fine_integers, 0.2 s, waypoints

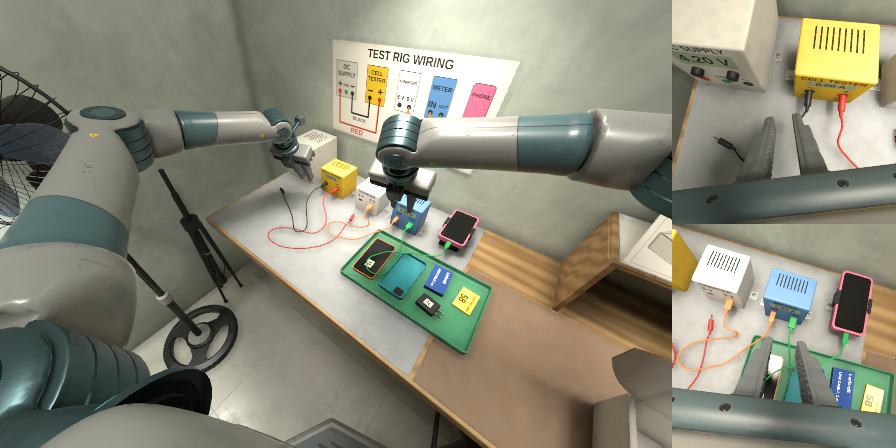R 657 67 1035, 50 -7 -86, -14 -99 0, 32. L 793 428 953, 48 -2 -88, -1 -100 2, 24. Base. Head 23 44. Camera 132 35 1442, 66 28 -69, 39 -92 0
65711,6699,103460,29876,-2131,8054,3177,79256,42815,95275,30209,-109,7767,2351,0,0,0,3982,7611

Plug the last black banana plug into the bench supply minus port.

65771,6672,103418,29880,-2135,8049,3177,78108,47192,94422,30843,6502,7408,2351,7,-1,-2,3989,7612
